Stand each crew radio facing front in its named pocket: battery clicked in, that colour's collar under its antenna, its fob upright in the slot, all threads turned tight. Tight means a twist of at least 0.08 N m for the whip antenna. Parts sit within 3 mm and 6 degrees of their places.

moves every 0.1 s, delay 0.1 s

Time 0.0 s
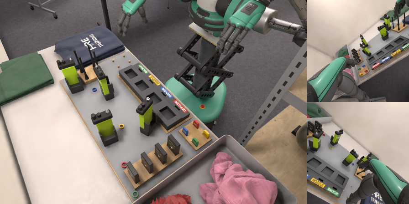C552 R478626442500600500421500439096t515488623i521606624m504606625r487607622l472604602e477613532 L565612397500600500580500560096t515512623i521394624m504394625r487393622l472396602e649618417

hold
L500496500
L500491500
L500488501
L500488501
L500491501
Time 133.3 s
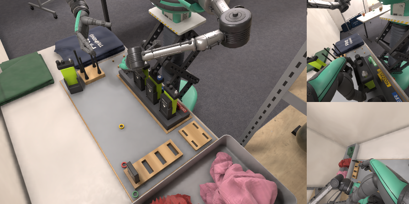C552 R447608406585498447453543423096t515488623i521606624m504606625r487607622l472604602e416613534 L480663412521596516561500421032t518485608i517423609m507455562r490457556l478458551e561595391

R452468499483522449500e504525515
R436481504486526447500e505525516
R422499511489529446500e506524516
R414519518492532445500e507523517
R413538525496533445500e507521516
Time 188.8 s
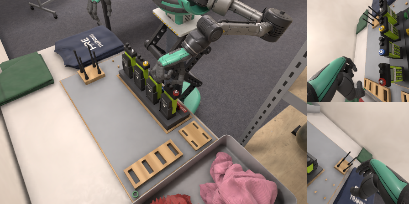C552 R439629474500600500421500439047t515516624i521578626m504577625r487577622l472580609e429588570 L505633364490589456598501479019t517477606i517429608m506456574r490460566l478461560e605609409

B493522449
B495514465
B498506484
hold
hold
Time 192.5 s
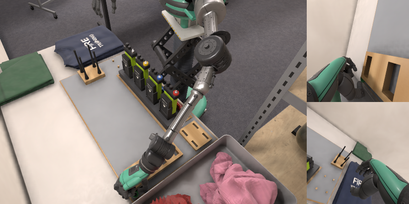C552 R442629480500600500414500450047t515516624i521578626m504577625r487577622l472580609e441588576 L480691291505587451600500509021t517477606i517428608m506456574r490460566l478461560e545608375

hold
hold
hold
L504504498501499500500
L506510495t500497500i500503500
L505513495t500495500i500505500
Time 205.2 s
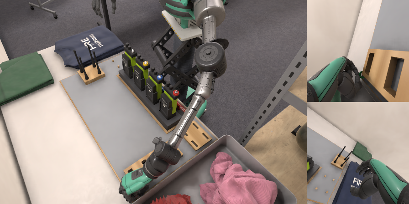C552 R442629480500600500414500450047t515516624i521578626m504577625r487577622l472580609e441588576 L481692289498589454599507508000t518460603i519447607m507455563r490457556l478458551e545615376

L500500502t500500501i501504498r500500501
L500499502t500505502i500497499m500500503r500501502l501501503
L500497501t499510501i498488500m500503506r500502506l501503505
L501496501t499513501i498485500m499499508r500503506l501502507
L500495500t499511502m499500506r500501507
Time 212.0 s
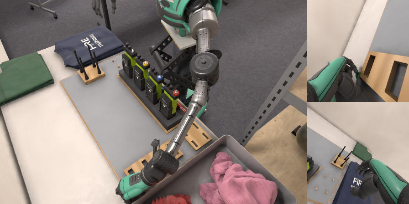C552 R442629480500600500414500450047t515516624i521578626m504577625r487577622l472580609e438596574 L480693290499596471600504508008t518469606i518438608m506455563r490459557l478459552e543622374

L498477526500509500500
L498472541500511500500
L496467552500512500500
L496466558500513500500
L496466559500514500500
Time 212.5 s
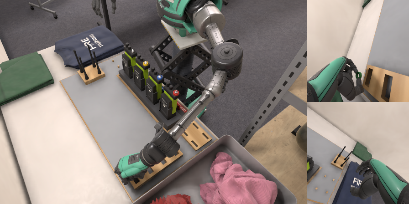C552 R442629480500600500414500450047t515516624i521578626m504577625r487577622l472580609e438596574 L478680308494595471600504492008t518469606i518438608m506455563r490457556l478458551e563609375

L496467559500516500500e530484509
L495468558501518500500
L495469558501521500500
L495469559501525500500
L495470560501529500500
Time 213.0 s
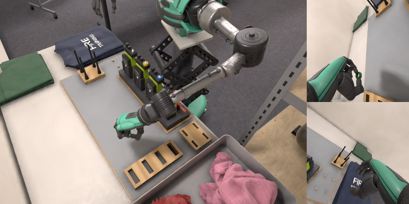C552 R442629480500600500414500450047t515516624i521578626m504577625r487577622l472580609e438596573 L475663338485595473592504461008t518469606i518438608m506455563r490457556l478458551e575603380

L496473560501532499500
L497476561500534499500
L497478562501535500500
L498482563501534500500
L500485564501533500500
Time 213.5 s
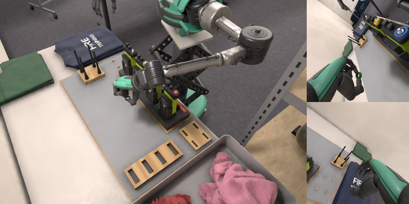C552 R442629480500600500414500450047t515516624i521578626m504577625r487577622l472580609e438596573 L472650370473595486556504418008t518469606i518438608m506455563r490457556l478458551e574603379

L502489565501531500500
L502490565501530500500
L502492565500528499500
L503494565501526499500
L503496561501523500500
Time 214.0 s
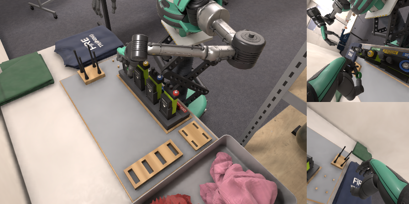C552 R442629480500600500414500450047t515516624i521578626m504577625r487577622l472580609e438596573 L472645404470596501507503400008t518469606i518438608m506455563r490457556l478458551e566606376

L503498554501520500500
L503499545501516500500
L503501535501513500500
L502502524501509500500
L501502514500505500500
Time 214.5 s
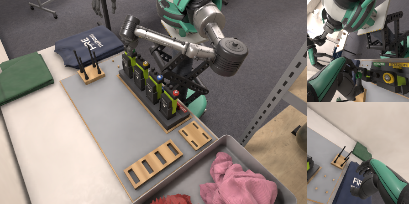C552 R442629480500600500414500450047t515516624i521578626m504577625r487577622l472580609e438596573 L473645428472595510477504403008t518469606i518438608m506455563r490457556l478458551e554610373

L501501507
hold
L500500500501500500500
hold
hold
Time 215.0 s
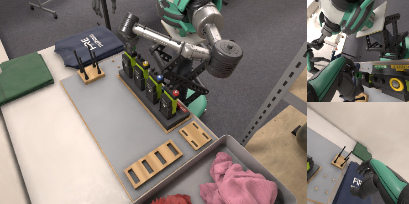C552 R442629480500600500414500450047t515516624i521578626m504577625r487577622l472580609e438596574 L473645431472595511474504403008t518469606i518438608m506455563r490457556l478458551e553610373

L500499500
hold
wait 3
L499500502499500499500
L497501503498500498500
L497504502
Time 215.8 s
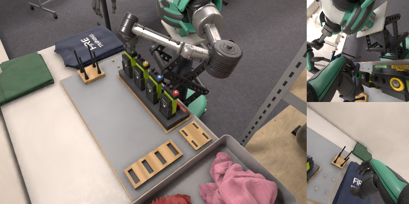C552 R442629480500600500414500450047t515516624i521578626m504577625r487577622l472580609e438596574 L473645431474596510474503403008t518469606i518438608m506455563r490457556l478458551e551611373

L499507501
L501509500
L501509500
L500508500
L500506500
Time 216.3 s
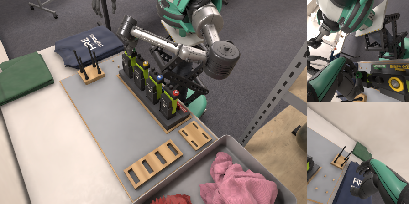C552 R442629480500600500414500450047t515516624i521578626m504577625r487577622l472580609e438596574 L472650431474596510474503403008t518469606i518438608m506455563r490457556l478458551e551612373

L500503500
hold
hold
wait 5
L501499499t500498499i500503499
Lt501500500i500501500
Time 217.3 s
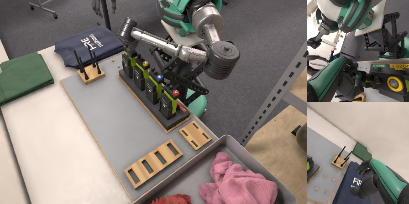C552 R442629480500600500414500450047t515516624i521578626m504577625r487577622l472580609e438596574 L472651431474596510474503403008t518469606i518438608m506455563r490457556l478458551e552612373

L500499500t500501500i500499500
Lt500502500i500499500
Lt499503500i500498499
L500498500t499503500i500497499
L500493500t499506500i499494499m500501504r500502503l500502503
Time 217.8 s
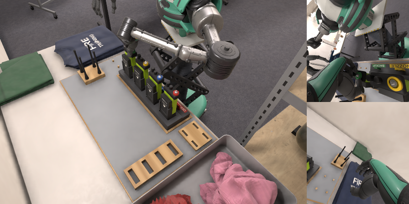C552 R442629480500600500414500450047t515516624i521578626m504577625r487577622l472580609e438596574 L472650431474596510474503403012t518472607i518435608m506455563r490457556l478458551e552612373

L500486501t499504500i499495500m500500506r500503504l500501503
L499476507t500502500m500500506r500502506l501502506e493494499
L498468512m500500506l500500504
L497463513m500501505l500500503
L498465509r500500502l500500502
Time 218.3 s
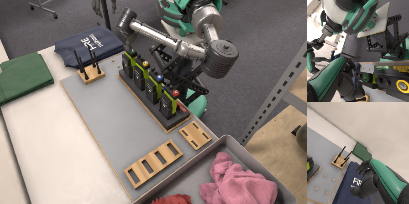C552 R442629480500600500414500450047t515516624i521578626m504577625r487577622l472580609e438596574 L472639434474596510474503403019t517476607i517430608m506456572r490460562l478460557e547610372

L501476498r500500502
L503489488m500500501r500500502
L504501486r500500502l501500501
L503507491
L501506497l500501501
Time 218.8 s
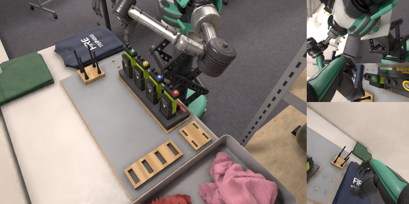C552 R442629480500600500414500450047t515516624i521578626m504577625r487577622l472580609e438596574 L473632432474596510474503403018t517476607i517430608m506457574r490460565l479460559e548609373

Ll500501501
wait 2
L500500500
R500500500
hold
Re502496501 L500500500e502494501
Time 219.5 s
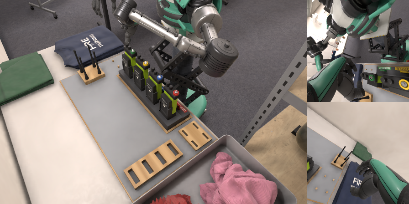C552 R442629480500600500414500450047t515516624i521578626m504577625r487577622l472580609e438596574 L472633431474596510474503403018t517476607i517430608m506457574r490460566l478461560e548609373

Le503491501
R501500500e503492503 L500500500e503489501
Re503494502 Le503491501
Re504491503 Le503488501
Re504489503 Le504485501
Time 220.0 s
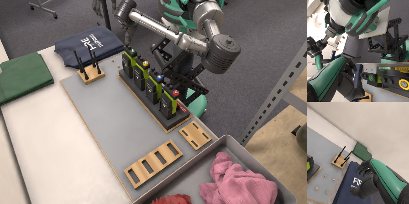C552 R442629480500600500414500450047t515516624i521578626m504577625r487577622l472580609e439592575 L472633431474596510474503403018t517476607i517430608m506457574r490460566l478461560e550604373

Re504490503 Le504486501
Re504489503 Le504484502
R500500500e505487503 Le504482502
Re504487502 Le503481502
Re504487502 Le503482501
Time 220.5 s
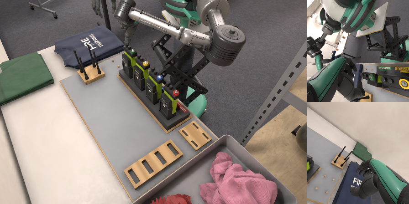C552 R442629480500600500414500450047t515516624i521578626m504577625r487577622l472580609e441586576 L472633431474596510474503403018t517476607i517430608m506457574r490460566l478461560e552595374

Re503488502 Le502484502
R500500500e504487502 Le502483502
Re504486501 Le501481502
Re504485501 Le501480502
Re503485500 Le500480502
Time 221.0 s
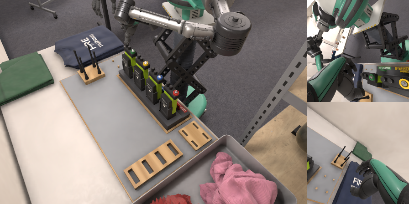C552 R442630480500600500414500450047t515516624i521578626m504577625r487577622l472580609e443579576 L472633431474596510474503403018t517476607i517430608m506457574r490460566l478461560e553586375

Re503486500 Le500481501
Re503487500 L499500500e499483501
R500500501e502487500 Le499483502
Re502486500 Le499482501
Re502489499 Le499485501
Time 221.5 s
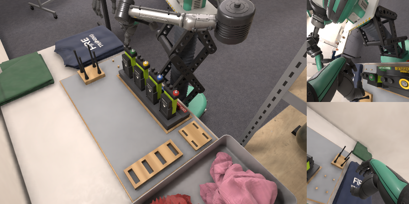C552 R441629480500600500414500450047t515516624i521578626m504577625r487577622l472580609e445571576 L472633431474596510474503403018t517476607i517430608m506457574r490460566l478461560e552576376

R501500500e502490499 Le499487501
Re502488499 L500499500e499485501
R500499500e501487498 L500499500e498483501
Re501489498 Le498485501
Re501491499 Le498489501
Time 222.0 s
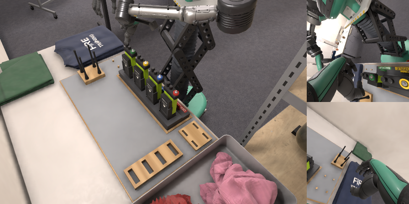C552 R442629480500600500414500450047t515516624i521578626m504577625r487577622l472580609e445566575 L472633431474596510474503403018t517476607i517430608m506457574r490460566l478461560e551569376

Re501493499 Le499491501
L500499500
Re500497500 Le500495500
hold
hold
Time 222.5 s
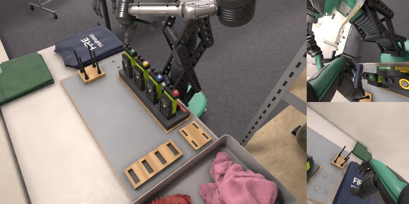C552 R442630480500600500413500450047t515516624i521578626m504577625r487577622l472580609e445563575 L473633431474596510474503403018t517476607i517430608m506457574r490460566l478461560e551566376

hold
hold
R500498500
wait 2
L499499500
L494498498499498500500
